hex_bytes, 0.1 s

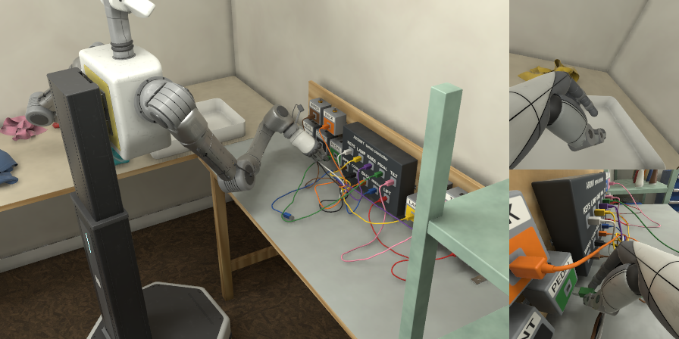R 214 1043 1796, 57 79 24, 40 0 -92, 2, tips 16 37 135, 17 61 136, 7 49 67, -11 47 59. L -364 936 2120, 82 51 27, 31 0 -95, 13, tips 15 -30 134, 16 -71 135, 7 -47 80, -11 -43 71. Base. Camera 1916, -2 52 86, 100 4 0

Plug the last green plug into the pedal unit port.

800800800800800800FFF800800800800800800800800800800800800800800800800800800DFE800800800800800800800800800800800800800800800
